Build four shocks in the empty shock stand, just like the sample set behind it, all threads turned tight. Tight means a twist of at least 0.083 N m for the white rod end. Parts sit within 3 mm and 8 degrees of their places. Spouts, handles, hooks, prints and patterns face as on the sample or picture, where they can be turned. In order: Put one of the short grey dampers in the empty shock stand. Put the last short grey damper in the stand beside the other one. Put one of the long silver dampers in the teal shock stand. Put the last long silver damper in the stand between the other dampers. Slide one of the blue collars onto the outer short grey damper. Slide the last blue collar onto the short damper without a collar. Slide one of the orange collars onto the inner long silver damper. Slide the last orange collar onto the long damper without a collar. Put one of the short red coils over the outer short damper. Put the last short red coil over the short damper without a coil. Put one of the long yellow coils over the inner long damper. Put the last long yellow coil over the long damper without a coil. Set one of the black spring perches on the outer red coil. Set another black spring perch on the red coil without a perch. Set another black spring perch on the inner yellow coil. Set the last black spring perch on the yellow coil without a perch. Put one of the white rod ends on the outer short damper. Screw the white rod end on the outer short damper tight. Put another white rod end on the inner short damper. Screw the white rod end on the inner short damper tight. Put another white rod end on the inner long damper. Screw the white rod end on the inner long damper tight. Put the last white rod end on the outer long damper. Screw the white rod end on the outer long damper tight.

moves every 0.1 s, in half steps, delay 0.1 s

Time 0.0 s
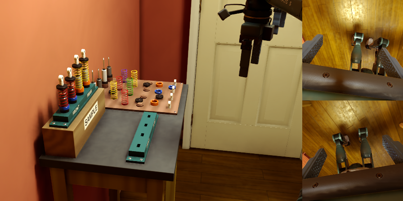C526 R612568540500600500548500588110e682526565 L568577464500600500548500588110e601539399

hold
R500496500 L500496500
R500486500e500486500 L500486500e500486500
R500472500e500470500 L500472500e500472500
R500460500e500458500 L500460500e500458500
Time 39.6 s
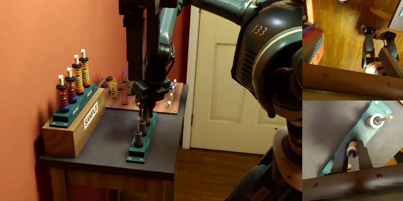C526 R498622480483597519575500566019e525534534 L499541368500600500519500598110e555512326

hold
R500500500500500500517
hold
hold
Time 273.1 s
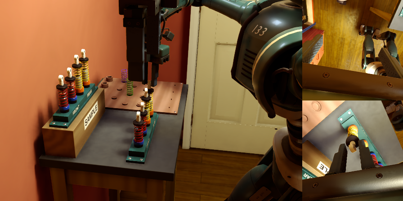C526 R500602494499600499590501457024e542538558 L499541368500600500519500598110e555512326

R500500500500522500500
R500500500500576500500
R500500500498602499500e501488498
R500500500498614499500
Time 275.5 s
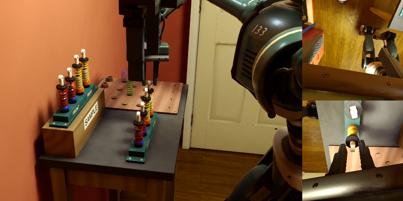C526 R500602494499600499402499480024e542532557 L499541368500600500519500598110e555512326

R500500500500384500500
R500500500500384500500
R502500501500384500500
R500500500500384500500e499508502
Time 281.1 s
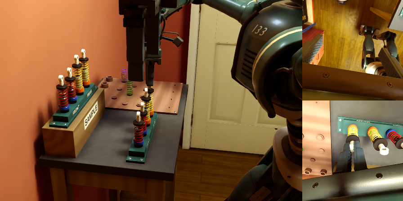C526 R501602495499600499509499400007e542536558 L499541368500600500519500598110e555512326

R500500500500616500500
R500500500500616500500e500486496
R500500500500620500500
R500500500499620502500
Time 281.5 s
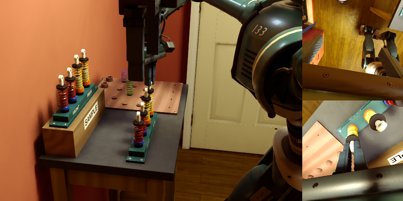C526 R501602495499600499432498427007e542534557 L499541368500600500519500598110e555512326

R500500500497618501500
R498500499497618501500e502484496
R498500499498610499500
R498500499500572500500
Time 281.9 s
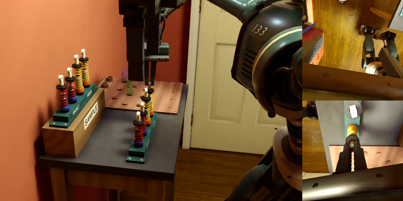C526 R501602495499600499400499500007e542532557 L499541368500600500519500598110e555512326

hold
R500500500499508502500
hold
hold
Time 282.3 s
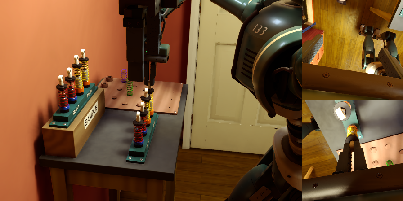C526 R501602495499600500402499522007e542530556 L499541368500600500519500598110e555512326

R498500499500502500519
hold
R500500500
hold
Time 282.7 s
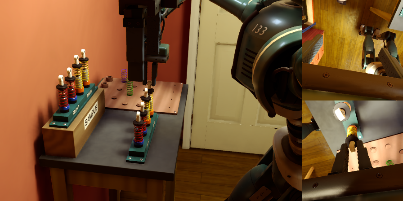C526 R500602494499600500403499522022e542530556 L499541368500600500519500598110e555512326

R500496500
R500482500
R503464499
R513446498
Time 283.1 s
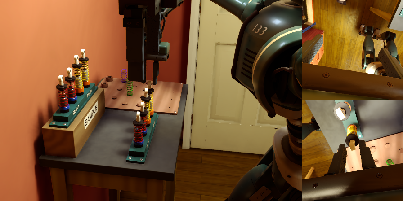C526 R500599495499600500403499523026e543530556 L499541368500600500519500598110e555512326

R527434496
R551434493
R572444488
R580462485e537474515
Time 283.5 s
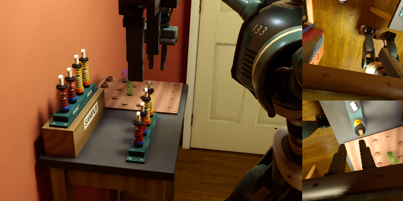C526 R508586493498600500403498523026e547525557 L499541368500600500519500598110e555512326

R572482488498500499500e532480512
R554500492e523486508
R534510495e512490502
R515510497e505494498
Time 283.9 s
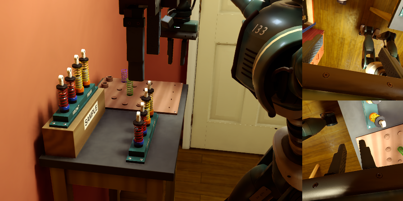C526 R522583491498600499403499523026e554520560 L499541368500600500519500598110e555512326

hold
hold
hold
R482504491500492500500
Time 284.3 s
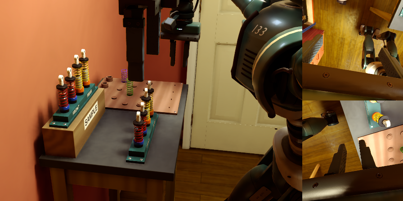C526 R523584491499600499403499523026e554519560 L499541368500600500519500598110e555512326

R462508482500484500500
R436514471501476498500
R419516464503472499500
R415520460503470499500
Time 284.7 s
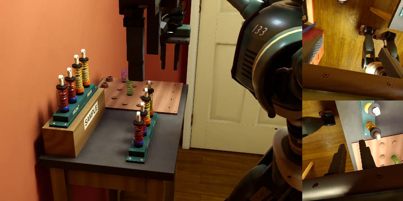C526 R513586487500600499401500510026e548520556 L499541368500600500519500598110e555512326

R422522464500470500500
R443526475500476500500
R466524487499484502500
R485516494499492502500
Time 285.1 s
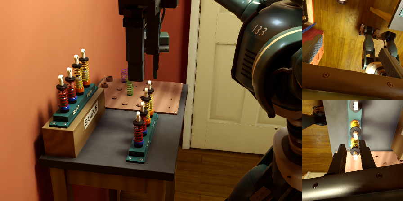C526 R499591480501600500400501491026e536524546 L499541368500600500519500598110e555512326

hold
hold
hold
R500512500
R500524500
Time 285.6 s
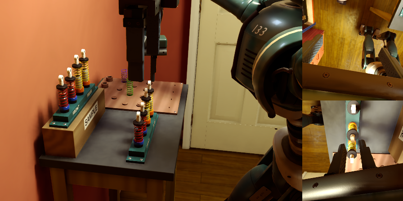C526 R498592480500600500401500489026e535525545 L499541368500600500519500598110e555512326

R500534500501502498500
R500534500
R500530500
R500522500
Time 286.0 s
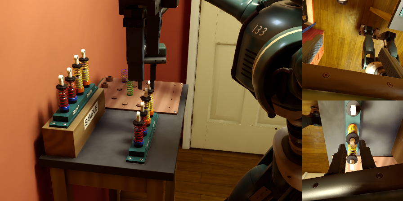C526 R498599479500600500400500490026e533527544 L499541368500600500519500598110e555512326

hold
hold
R500500500
R500500500500500500474
hold
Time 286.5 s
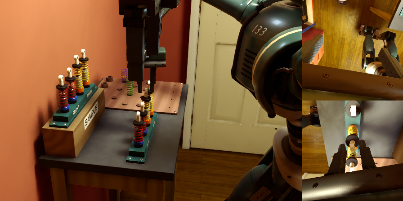C526 R498601479500600500400500490026e533529544 L499541368500600500519500598110e555512326

hold
hold
hold
hold
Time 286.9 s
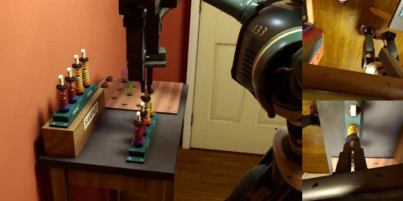C526 R498601480500600500400500490007e533529544 L499541368500600500519500598110e555512326

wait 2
R500500500500506500500
R500500500500518500500
R500500500500534500500
R500500500500550500500
R500500500500546500500e503486495
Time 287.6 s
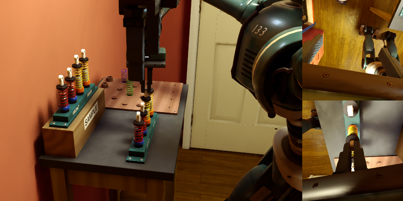C526 R498601479500600500400500502007e533528544 L499541368500600500519500598110e555512326

R500500500500526500500
hold
hold
R500500500500502500519
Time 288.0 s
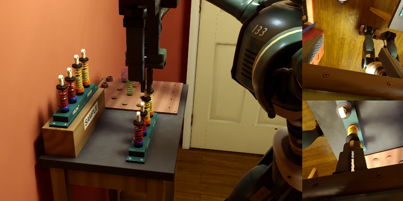C526 R498601479501600500402501522007e533527543 L499541368500600500519500598110e555512326

hold
hold
hold
R500498500
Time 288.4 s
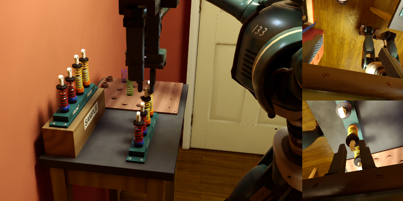C526 R498601479501600500403501523026e533526543 L499541368500600500519500598110e555512326

R500482500
R503464499
R513444498
R527434496
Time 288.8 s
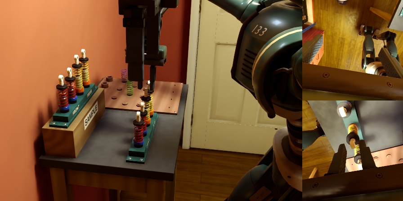C526 R498597479501600500403501523026e534525544 L499541368500600500519500598110e555512326

R551434493
R572444488e537450508
R580462485500500500500e550424495
R574480487e559410479
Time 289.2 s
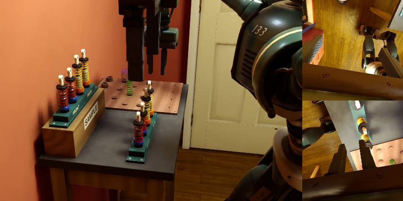C526 R508585478500600500403500523026e540517545 L499541368500600500519500598110e555512326

R555500490500500500500e545432474
R532510494e528458481
R514510498e510482489
Re505492496
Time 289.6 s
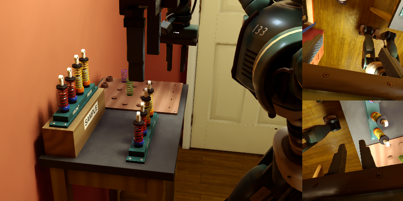C526 R520583476500600500403500523026e549503541 L499541368500600500519500598110e555512326

hold
hold
hold
hold
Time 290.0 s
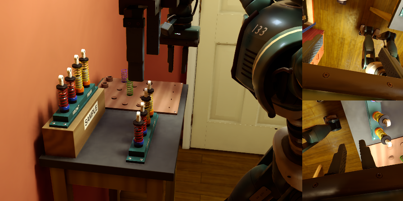C526 R521584476500600500403500523026e550502540 L499541368500600500519500598110e555512326

hold
hold
hold
hold
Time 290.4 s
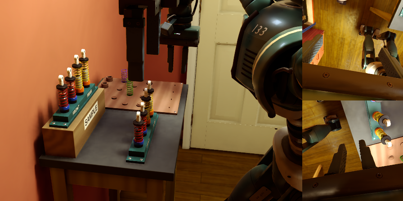C526 R521584476500600500403500523026e550502540 L499541368500600500519500598110e555512326

hold
hold
hold
hold
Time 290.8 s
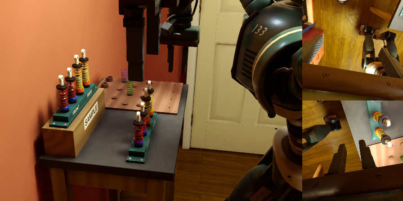C526 R521584476500600500403500523026e550502540 L499541368500600500519500598110e555512326

done
